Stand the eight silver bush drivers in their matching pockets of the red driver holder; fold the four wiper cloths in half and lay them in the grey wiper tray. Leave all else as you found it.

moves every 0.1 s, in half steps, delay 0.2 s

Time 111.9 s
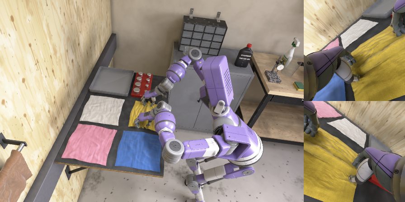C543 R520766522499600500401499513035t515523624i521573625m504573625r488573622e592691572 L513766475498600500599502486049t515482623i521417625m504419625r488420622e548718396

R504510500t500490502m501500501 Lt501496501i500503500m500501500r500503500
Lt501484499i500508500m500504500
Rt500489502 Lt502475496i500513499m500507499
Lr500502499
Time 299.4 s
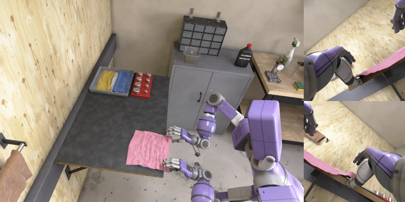C543 R554762450405531511469405503064t515507625i521586625m504586626r487586622e627725500 L547762401405531510531595497064t515493624i521414625m504414625r487414622e587762321

hold
R500500500
Rt500502500i500497500m500497500r500498500 Lt500496500i500503500m500503500r500503500
R500502500t500505500i500495500m500495500r500496500 L500502500t500494500i500505500m500505500r500505500
R502504500i500495500m500495500r500495500 L502504500i500505500e508514496
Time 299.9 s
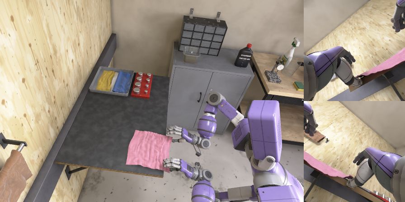C543 R554761450405531511469405503063t515507625i521586625m504585626r487586622e628725500 L547761401405531510531595497063t515492624i521414625m504414625r487414622e587763321

R502506500t500504500i500495500m500495500r500495500 L502506500t500495500i500505500m500505500r500505500e512520495
R502506500t500504500i500495500m500495500r500495500 L502506500t500496500i500505500m500505500r500505500e512518495
R502506500t500504500i500495500m500494500r500495500 L502506500t500496500i500505500m500505500r500505500e508512496
R504506500t500504500i500495500m500494500r500495500 L502506500t500496500i500505500m500505500r500505500
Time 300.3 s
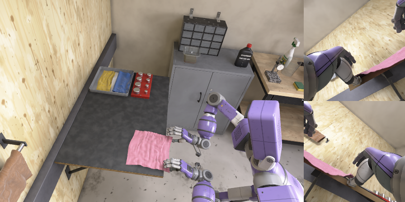C543 R555762450405531511469405503052t515513625i521579625m504579626r487580622e627725500 L547762401405531510531595497050t515486624i521421625m504421625r487420622e589766320

R504506500t500504500i500495500m500494500r500494500 L502506500t500496500i500505500m500505500r500505500
R502506500t500504500i500495500m500494500r500494500 L502504500t500496500i500505500m500505500r500506500
R502506500t500505500i500495500m500494500r500494499 L502504500t500496500i500505500m500505500r500506500
R502506498t500505500i500495500m500494500r500494500 L502506500t500496500i500505500m500505500r500506500
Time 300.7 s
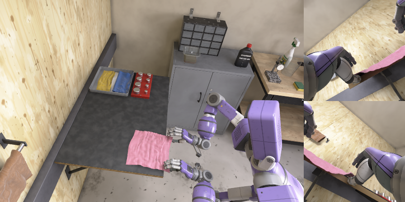C543 R555764450405531511469405503040t515517625i521573625m504572626r488573622e627726500 L548764401405531510531595497039t515481624i521427625m504427625r487427622e590767320

R502506498t500505500i500495500m500494500r500494500 L502506500t500496500i500505500m500505500r500506500
R502506500t500505500i500495500m500494500r500495500 L502506498t500496500i500505500m500505500r500506500
R502506500t500505500i500495500m500494500r500494500 L502506498t500495500i500505500m500505500r500506500
R502506500t500506500i500495500m500494500r500494500 L502506500t500495500i500505500m500505500r500506500
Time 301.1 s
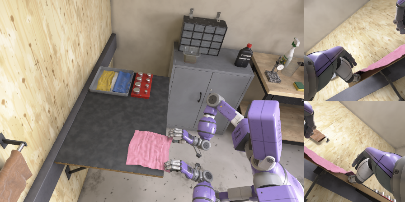C543 R556765450405531511469405503028t515523625i521567625m504564626r488566622e627727500 L548765401405531510531595497029t515477624i521433625m504433625r487434622e590767320

R502504500t500506500i500495500m500494500r500495500 L502506500t500495500i500505500m500505500r500506500
R504506500t500506500i500495500m500494500r500494500 L502506500t500495500i500505500m500505500r500506500
R504506500t500506500i500495500m500494500r500494500 L502506500t500495500i500505500m500505500r500506500
R502506498t500506500i500495500m500494500r500494500 L502506500t500495500i500505500m500505500r500506500
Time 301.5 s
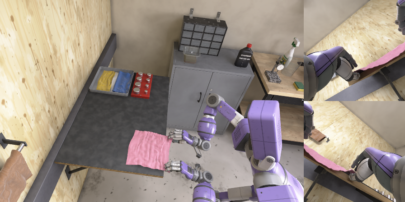C543 R556766450405531511469405503014t515530625i521561625m504557626r487560622e626728499 L549766401405531510531595497017t515471625i521439625m504439625r487442622e590768320

R502506498t500506500i500495500m500494500r500494500 L502506500t500495500i500505500m500505500r500506500
R502506500t500506500i500494500m500494500r500494500 L502506500t500495500i500505500m500505500r500506499
R502506500t500506500i500494500m500495500r500494500 L502504500t499495500i500506500m500505500r500506499
R502504500t500506499i500494499m500497499r500495499 L502504500t499494500i500506500m500505500
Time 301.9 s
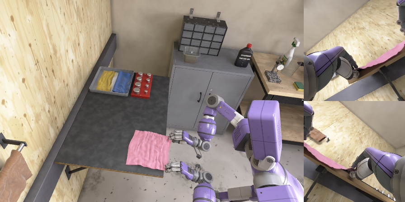C543 R557767450405531511470405503001t515537625i521555626m504550626r487552622e626728499 L549767401405531510531595497005t516465625i521445626m504445625r487449622e591769320

R502502500t500508500i500493499 Lt500494500i500506499m500505500
Rt499509499 Lt500494500i500506499m500505500
Rt500508497m500496498 L500500500t500491499m500505499
Rt500516494i498489496m500494497 Lt500491497i500506498m500502498
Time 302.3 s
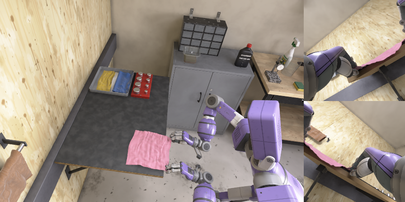C543 R557768450405531511470405503000t516539626i522552626m504549626r487547621e626729499 L549768401405531510531595497000t515462626i521448626m504449626r487453621e591769321

Rt501522493i498487495m501493497 Lt501485495i499509497m500504498
Rt501522493 Lt502479493i499512496m500506497
hold
hold
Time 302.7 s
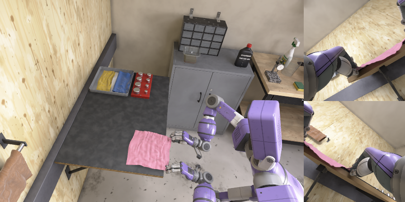C543 R557768450405531511469405503000t515539626i521551626m504548626r487547621e626729499 L549768401405531510531595497000t514463626i521449626m504450626r487453621e591769321

Lt503480493i497512495
R498494500500500498500 L500494500500500498500
R496484500498500496500 L500484500500502496500
R492470500498500492500 L496470500500502492500e488482497
R488460501499498488500 L494458500499500488500e484476499
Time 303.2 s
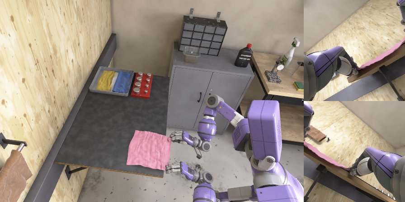C543 R557767450406532511469405503000t515539626i521551626m504548626r487547621e627727500 L549767401406532510532595497000t512461626i520449626m503451626r487453621e591769320

R484450503497500482500 L490448499497498484500e482474501
R480446503497500480500 L488446501497500480500e482472503
R476442501497500478500 L484444501497500478500e480468507
R476444503497500478500 L480444503497500478500e479466509
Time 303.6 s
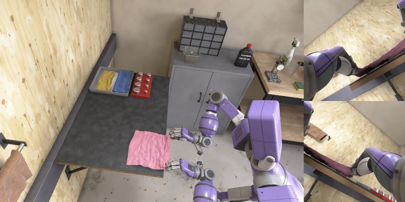C543 R554759450409541510459409505000t515539626i521551626m504548626r487547621e634720503 L548758401409541510541591496000t512461626i520449626m503451626r487453621e587763320

R476450503497500478500 L478450503497500478500e481468511
R476458503497500480500 L476458503499500480500e485472509
R478468501499498484500 L478468503499500484500
R482478501499500488500 L482476501499500488500
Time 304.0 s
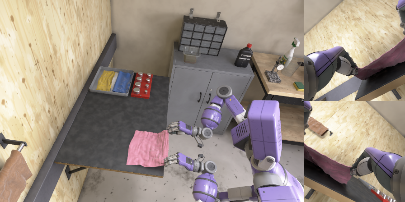C543 R549748451417555509445417506000t515539626i521551626m504548627r487547621e640712504 L544748401417555509555583494000t512461626i520449626m503450626r487453621e583757322

R488486503498500492500 L490486501498500492500
hold
R500498500
hold
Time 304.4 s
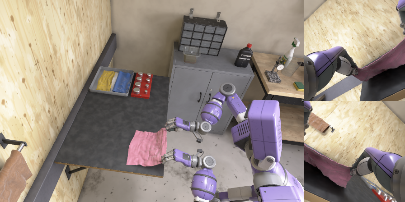C543 R546744451422562508438422507000t515539626i521551626m504548627r487547621e641709504 L541744402422562509562579493000t512461626i520449626m503450626r487453621e582754323

hold
hold
R494492502500500496500 L494492502500500498500
R488480503500500494500 L488480501500500494500
R482468503501500490500 L480468503499500490500
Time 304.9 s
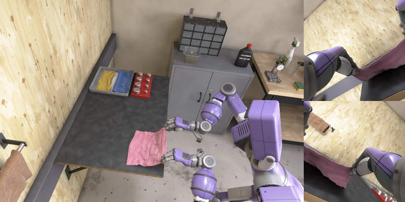C543 R546744451422562508438422507000t515539626i521551626m504548627r487547621e640708504 L541744402422562509562579493000t512461626i520449626m503450626r487453621e582754324

R478458505499502486500 L474458504497500486500
R472448506497502482500 L470448506497502482500e483456517
R465440508497500480500 L466440506497502480500e481448521
R461432508499500478500 L461432508497500478500e481442525
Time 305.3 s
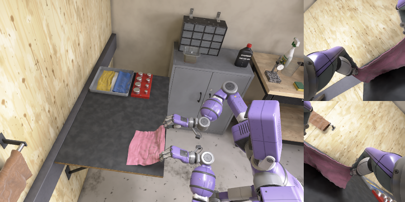C543 R543738452427567508433426507000t515539626i521551626m504548627r487547621e641704503 L537738402426567508567574493000t512461626i520449626m503450626r487453621e580750326

R461430508499502476500 L459430510497500476500
R459424508497502476500 L457424510497500476500
R459424510497500476500 L457426508497500478500e490428533
R459426512497500478500 L457426510497500478500e495416526
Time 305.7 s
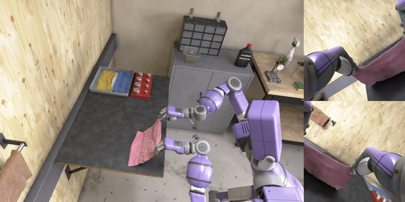C543 R534723454440580508421440509000t515539626i521551626m504548627r487547621e640688496 L529723404440580507579560491000t512461626i520449626m503450626r487453621e576735333

R459428512497500480500 L459428510499500480500e498412526
R461432510497500480500 L461428510499500482500
R465438508497500482500 L465438510499500482500
R469444508497502484500e466484468 L469444510499500486500
